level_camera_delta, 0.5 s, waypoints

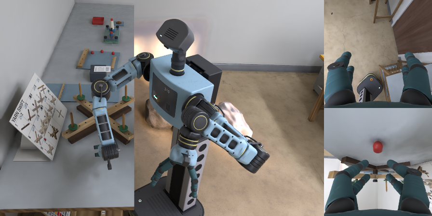R -206 1126 1080, -22 66 72, -95 0 -30, 38, tips 19 -27 131, 19 27 131, -19 27 131, -19 -27 131. L 95 760 589, -21 88 -43, -98 -16 14, 112, tips 19 66 131, 19 -66 131, -19 -66 131, -19 66 131. Base. Camera 1196, 5 61 79, 100 -7 0

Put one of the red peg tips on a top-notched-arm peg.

R499541503500498500501t500500500i500500500m500500500r500500500 L500500500500500500500 B500500500
